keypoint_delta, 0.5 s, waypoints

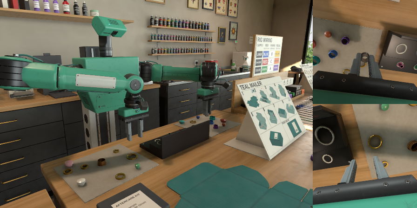R -91 317 774, 0 100 1, -77 1 -64, 41. L 246 289 993, 1 100 0, -77 0 -64, 18. Base. Camera 1250, 0 24 97, 100 2 0

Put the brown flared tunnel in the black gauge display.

R388521411500500500500499500 L351493410505501506493501496 B500500500
